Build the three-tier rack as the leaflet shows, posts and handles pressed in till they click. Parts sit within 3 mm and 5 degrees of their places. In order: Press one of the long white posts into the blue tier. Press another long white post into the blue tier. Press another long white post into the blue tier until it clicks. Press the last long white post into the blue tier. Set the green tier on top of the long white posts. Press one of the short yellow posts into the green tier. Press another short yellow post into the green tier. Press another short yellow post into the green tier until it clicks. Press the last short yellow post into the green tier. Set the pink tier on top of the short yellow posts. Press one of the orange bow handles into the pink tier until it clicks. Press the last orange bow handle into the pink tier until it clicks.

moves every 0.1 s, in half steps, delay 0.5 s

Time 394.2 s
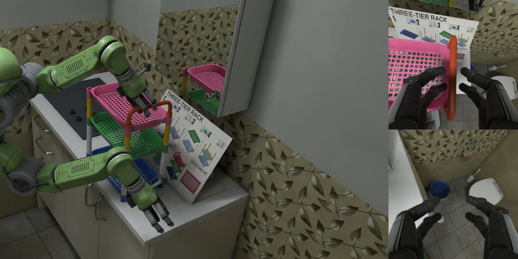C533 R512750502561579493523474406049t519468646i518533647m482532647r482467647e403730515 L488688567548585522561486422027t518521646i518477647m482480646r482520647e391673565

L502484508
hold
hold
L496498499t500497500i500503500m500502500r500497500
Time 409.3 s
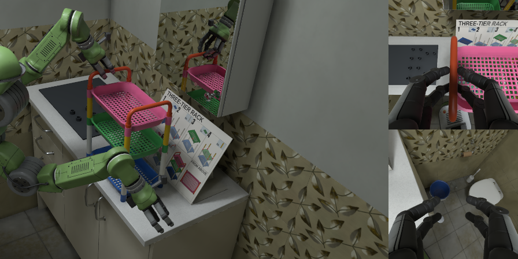C533 R512750502561579493523474406049t519468646i518533647m482532647r482467647e403731515 L444689624542584534561501421013t519515646i518486646m482493645r482507646e365690590

L503488505r500502500
L508476511
L515464513m500499500
L518456517
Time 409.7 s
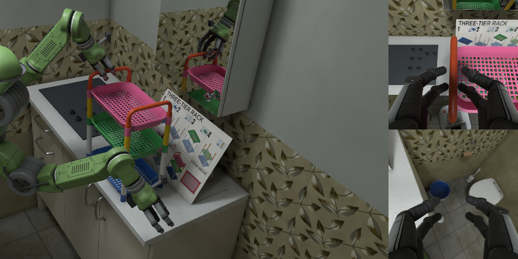C533 R512750502561579493523474406049t519468646i518533647m482532647r482467647e403731515 L444689624542584533561501421029t518523646i518478646m482481646r482519646e365690590

L515460515
L510472510
L503484504
hold
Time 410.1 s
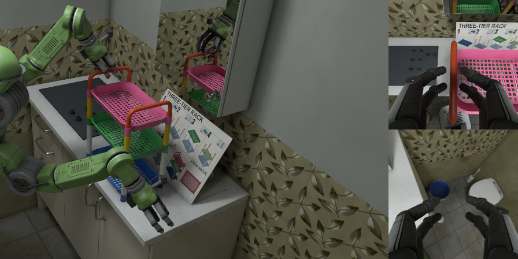C533 R512750502561579493523474406049t519468646i518533647m482532647r482467647e403731515 L447684626542584533561501421026t519521647i518479647m482480646r482521646e367686592

hold
Lt500497500i500504500m500503500r500498500
Lt500495500i500506500m500505500r500496500
Lt500495500i500506500r500496500
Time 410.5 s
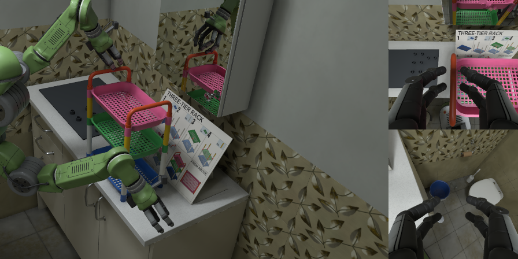C533 R512750502561579493523474406049t519468646i518533647m482532647r482467647e403731515 L450678628542585533561501421026t519521647i518479647m482479647r482521646e371680594

Lt500495500i500506500m500505500r500496500
Lt500495500i500506500m500505500r500496500
L496498501t500495500i500506499m500505500r500496500
Lt500495500i500506499m500505500r500496500
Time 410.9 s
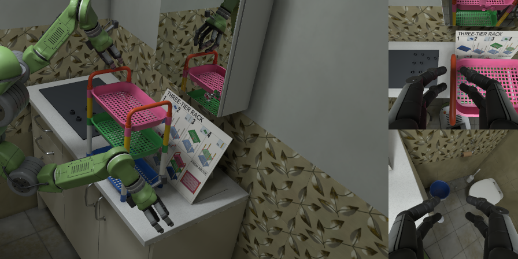C533 R512750502561579493523474406049t519468646i518533647m482532647r482467647e403731514 L450678628542584533561501420020t519518647i518482647m482481647r482519646e371680593

Lt500495500i500506500m500505500r500496500
Lt500495500i500505500m500505500r500496500
Lt500496500i500504500m500505500r500495500
L496502499m500505500r500495500
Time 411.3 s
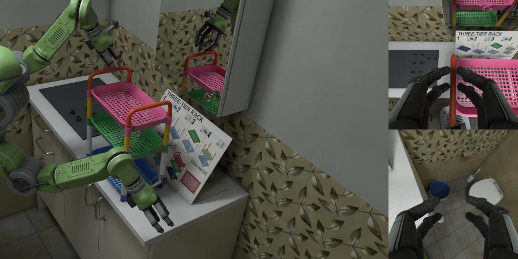C533 R512750502561579493523474406049t519468646i518533647m482532647r482467647e403731515 L450678628542584533561501420007t519511647i518489647m482487647r482515646e371680594

L496512499m500503500r500495500
L496522499t500497498i500504498m500502499r500499499
L496532501t500494498i500508497m500506497r500495498
L498540500t500494498
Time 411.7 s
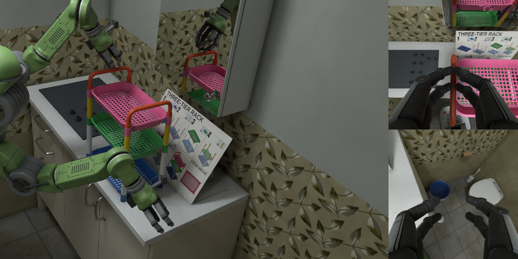C533 R512750502561579493523474406049t519468646i518533647m482532647r482467647e403731514 L450678628542584533561501421000t519507647i518493647m482493647r482510646e371680594

L500546500
L502554500498500502500
L502554502r500492498
L502552502r500492498
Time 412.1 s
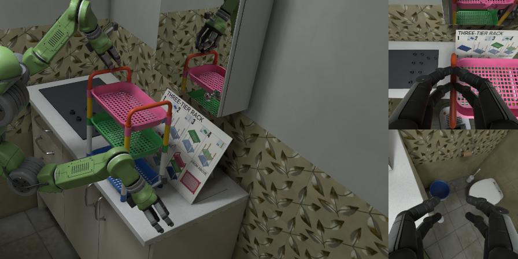C533 R512750502561579493523474406049t519468646i518533647m482532647r482467647e403731515 L449681628543584534561501421000t519506647i518493647m482493647r482510647e370683593

Lt500496497
Li500507497
L502548502
L502534500i500506497
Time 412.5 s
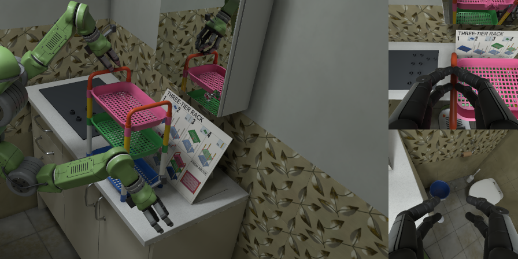C533 R512750501561579493523474406049t519468646i518533647m482532647r482467647e403731515 L449682628544583535561501421000t519505647i518493648m482492646r482511646e369685593

L504518499
L504502501
L502488502t500496498
L500476500
L494464501t500497498i500505497
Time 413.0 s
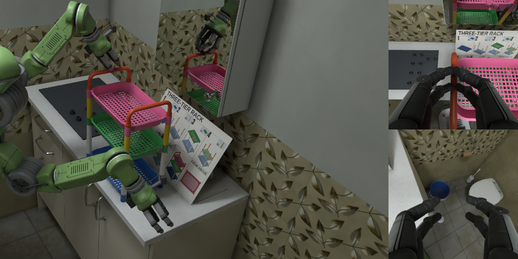C533 R512750501561579493523474406049t519468646i518533647m482532647r482467647e403731515 L449682628544583534561501421000t519506647i518494647m482492646r482511646e369685593

L477462517t500500499i500501499m500502499r500498499
L461464537t500503500i500498500m500499500r500499500
L444482556t500510500i500490500m500491500r500507500
Re502502500 L435498571t500505500i500494500m500496500r500502500e458500533
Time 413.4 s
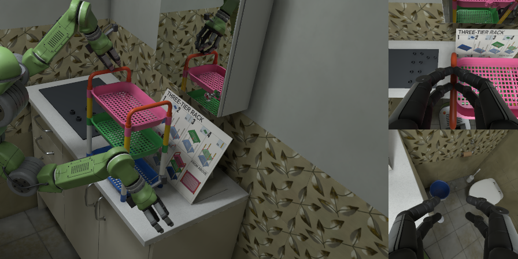C533 R512750502561579493523474406049t519468646i518533647m482532647r482467647e403731514 L450680629542584533561501421000t519506647i518494647m482493647r482509647e371681594

L432506575t500507500i500491500m500492500r500507500
L433506573t500503500i500496500m500495500r500504500
L438506568t500508500i500492500m500490500r500509500
L443506561t500503500i500497500m500496500r500504500
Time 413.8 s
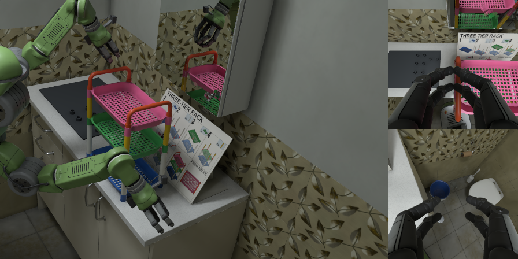C533 R512750502561579493523474406049t519468646i518533647m482532647r482467647e403731514 L445673634542584534561501421000t519509646i518493647m482494647r482508646e367677597

L454504546t500506500i500493500m500492500r500508500
L470502531t500510500i500490500m500489500r500511500
L484500513t500514500i500485500m500484500r500516500
L493500504t500516500i500483500m500483500r500518500
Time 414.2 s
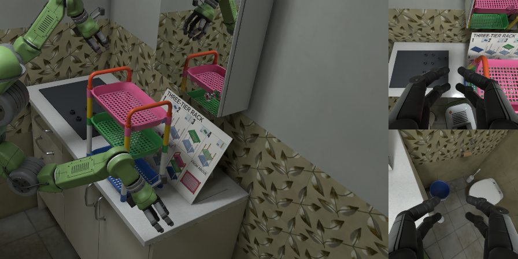C533 R512750502561579493523474406049t519468646i518533647m482532647r482467647e403731514 L430675651543584533561501420019t519518646i518483647m482484646r482516646e358679604

Lt500514500i500485500m500485500r500515500
hold
hold
hold
